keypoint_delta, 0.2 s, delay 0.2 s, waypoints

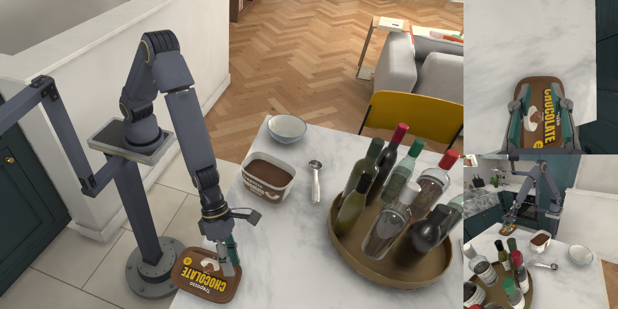R 9 692 357, 27 84 -48, -31 -40 -86, 33. Camera 746, 1 68 73, 100 -2 0

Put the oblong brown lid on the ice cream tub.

R485511558489472435491444453
